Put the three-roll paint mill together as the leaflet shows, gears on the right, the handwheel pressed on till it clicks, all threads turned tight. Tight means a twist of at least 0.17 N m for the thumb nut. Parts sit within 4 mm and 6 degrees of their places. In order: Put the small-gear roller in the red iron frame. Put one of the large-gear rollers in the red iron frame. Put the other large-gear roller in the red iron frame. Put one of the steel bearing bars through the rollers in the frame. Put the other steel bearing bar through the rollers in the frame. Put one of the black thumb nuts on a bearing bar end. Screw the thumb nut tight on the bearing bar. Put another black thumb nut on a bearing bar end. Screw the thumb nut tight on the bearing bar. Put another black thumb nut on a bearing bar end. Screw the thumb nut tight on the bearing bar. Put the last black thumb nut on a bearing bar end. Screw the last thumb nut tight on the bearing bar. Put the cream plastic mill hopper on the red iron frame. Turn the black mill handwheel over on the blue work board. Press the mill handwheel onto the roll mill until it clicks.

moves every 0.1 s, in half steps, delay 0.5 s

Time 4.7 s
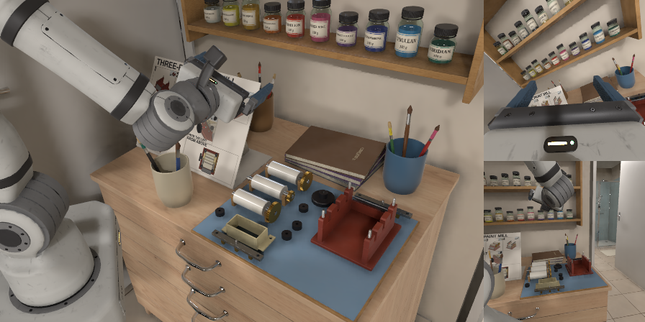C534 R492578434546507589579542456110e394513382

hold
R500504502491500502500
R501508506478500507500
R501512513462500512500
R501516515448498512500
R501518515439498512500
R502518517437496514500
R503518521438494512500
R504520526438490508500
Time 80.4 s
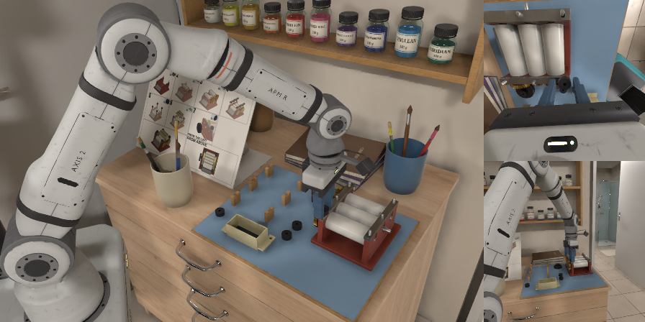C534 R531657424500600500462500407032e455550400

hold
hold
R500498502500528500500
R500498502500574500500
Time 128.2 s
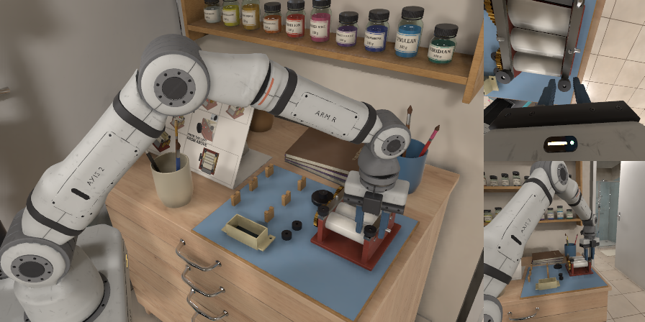C534 R552659408500600500591500459032e469561393

R491460504500486500500
R484454508500474500505
R472452514500458500500
R462458520500442500500
R456474522500430500500
R451488525500422502500
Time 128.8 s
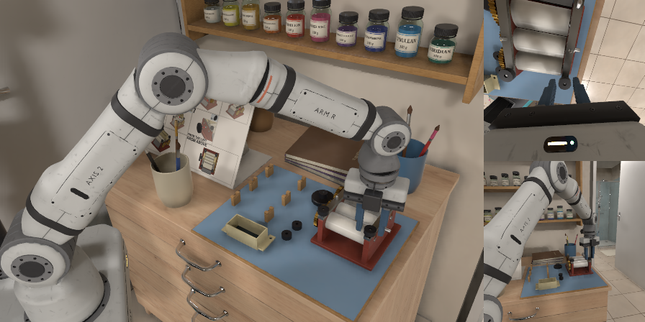C534 R552656408500600500592500460032e468560393

R448498527500420502500
R448504527500420500500
R448510527500420500500
R450516527500420500500
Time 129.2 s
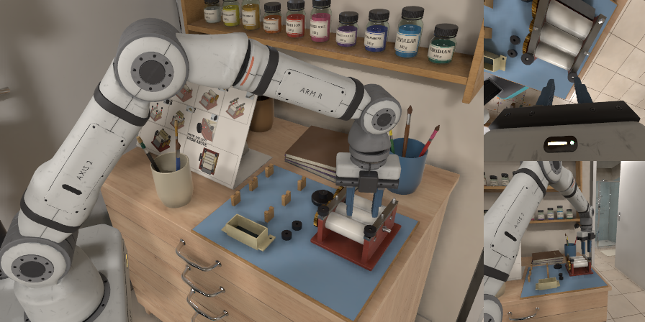C534 R546646411500600500599500490037e461554394

R450522527500420502500
R449526525500420502500
R450534527500420500500
R450540527500422500500
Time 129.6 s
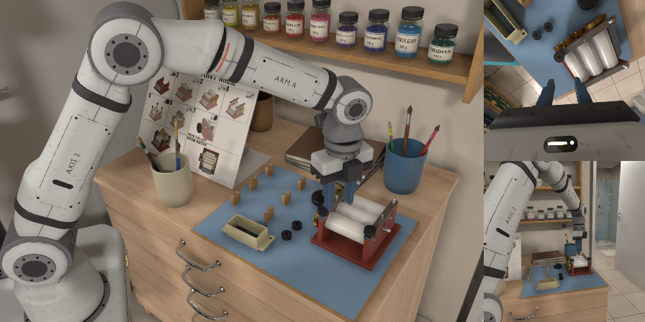C534 R534646417500600500584500554037e451547396

R453548526500426500500
R458552521500432500500
R465550516500446500500
R474542512500460500500
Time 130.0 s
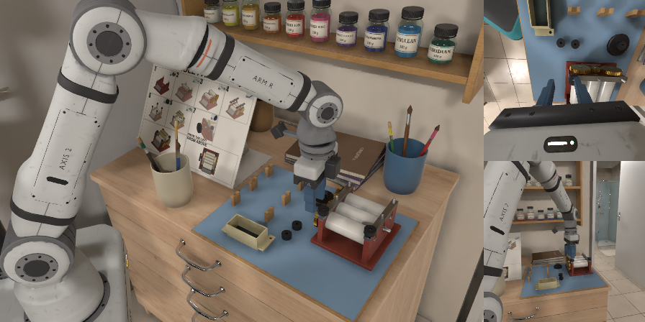C534 R524650422500600500545500589037e448545397

R486524507500478502500
hold
hold
hold
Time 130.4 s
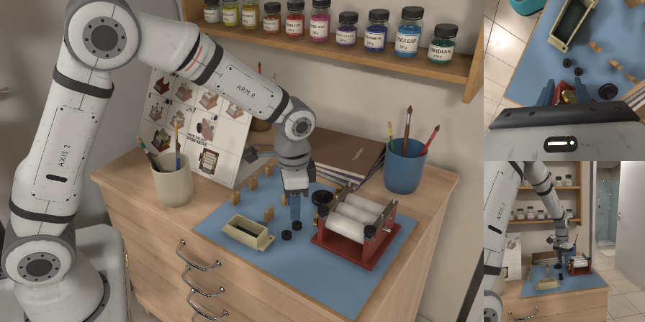C534 R514660427501600500490500600037e445545400

hold
R500514500
R502528500
R504538501502500500500
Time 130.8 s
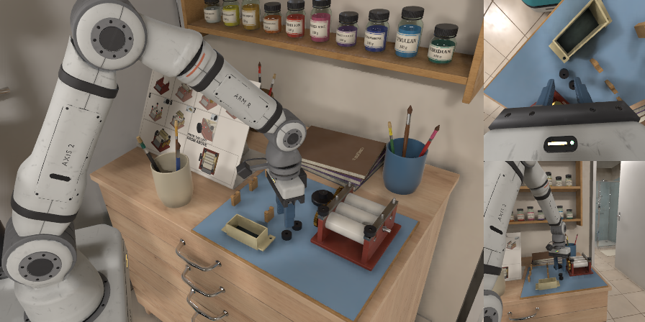C534 R510666428500600500471500596037e447546402

R502542500
R502538500
R500534500500500498500
R500526500
R500518500
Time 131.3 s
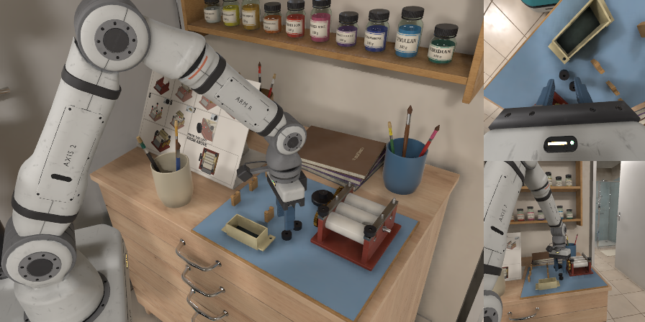C534 R511670429500600500472500596037e450548403

R500510500
hold
hold
R500498500500500500463
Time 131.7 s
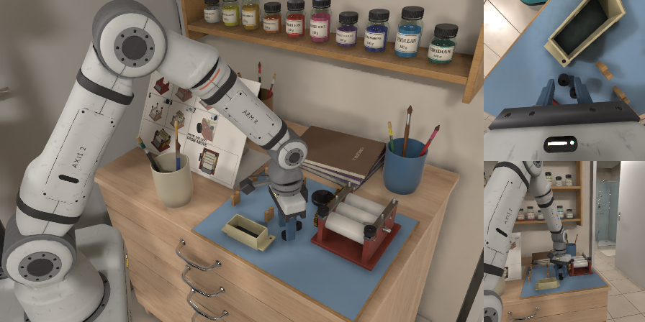C534 R511677429500600501472499596037e453550404

hold
hold
hold
hold
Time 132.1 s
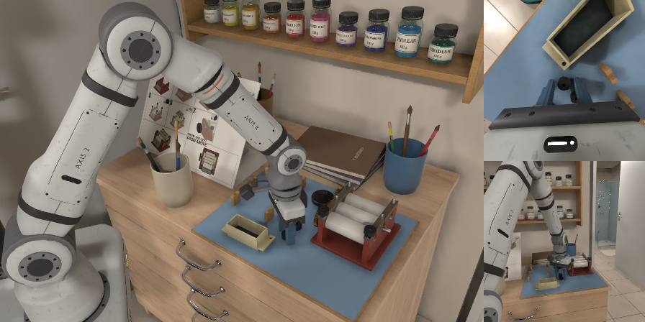C534 R511680429500600501472499596037e455551405

hold
hold
hold
R500490500
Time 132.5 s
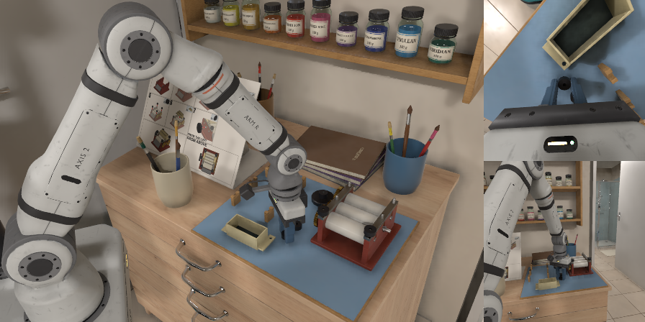C534 R511680429500600501472499596024e455551404

R500478500
R502462500500498500500
R506446499500492500500
R516430500500478500500
R529420501500464500500
R543420500498446500500
